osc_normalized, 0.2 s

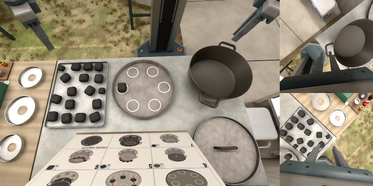R 425 -596 997, 7 -11 -99, -83 -56 1, 55. L 407 206 967, 0 -14 -99, 88 -47 7, 22. Camera 824 -205 1426, -34 -2 -94, 2 100 -3

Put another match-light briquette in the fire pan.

[-0.085, -0.029, -0.060, 0.048, -0.006, -0.134, 0.15, 0.000, 0.000, 0.000, 0.000, 0.000, 0.000, 0.66]
